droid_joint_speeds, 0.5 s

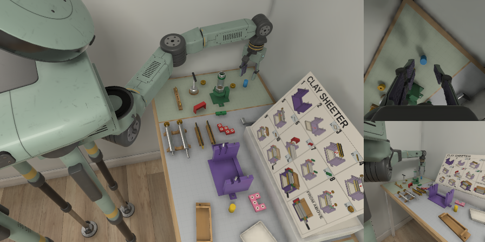R joints -42 97 90 55 84 95 144, 870 168 84, -1 0 -100, 40 -92 0, 45. Torso joints 618. Base. Camera 207 -512 877, 26 56 -79, 90 -43 -1

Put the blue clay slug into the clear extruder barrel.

[0.01, -0.01, 0.01, -0.02, 0.01, -0.01, 0.01, 0.62, 0.000, 0.000, 0.000, 0.000]
